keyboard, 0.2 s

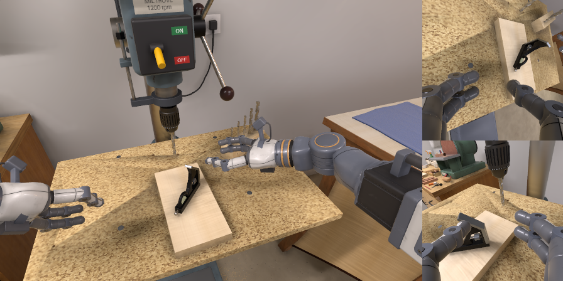R 12 368 473, -86 30 41, 45 11 89, 56, tips 0 -37 146, 12 36 147, -12 36 147. L -244 362 302, 43 73 54, 83 -55 8, 35, tips 0 27 146, 12 -25 147, -12 -25 147. Camera 1401, -1 57 82, 100 2 0

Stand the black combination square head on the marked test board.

R> d11 r25 w20 k4 l8 x1 L> x1
